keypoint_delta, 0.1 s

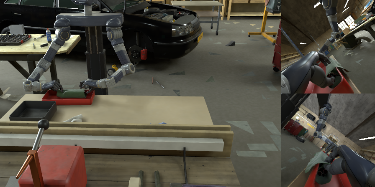R -611 867 1907, 71 70 11, 69 -72 11, 0, tips 14 38 125, 21 49 125, 7 49 125, -10 43 56, -22 42 51. L -432 860 1910, -62 77 17, 74 64 -20, 45, tips 15 -17 125, 24 -77 125, 7 -77 125, -10 -41 66, -21 -39 59. Base. Camera 1744, 0 43 90, 100 1 0

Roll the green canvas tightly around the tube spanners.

R500500500t504529487i498484493m497488493r500500500l501500500 L500506499496497501503503499t500500500i500499500m500500499r500500499l500500500
